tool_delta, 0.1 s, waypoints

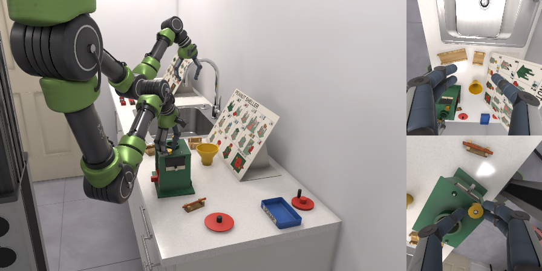R -109 528 1105, -2 100 -3, -54 -3 -84, 32, tips 0 -25 146, 12 24 147, -12 24 147. L -62 377 1562, 0 100 0, 96 0 28, 62, tips 0 40 146, 12 -39 147, -12 -39 147. Base. Camera 709, 1 39 92, 100 -3 0

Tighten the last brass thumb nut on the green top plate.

R500500502500500500487t500507500i500494500m500492500 L501500500500500500501t500500500m500500500 B500500500
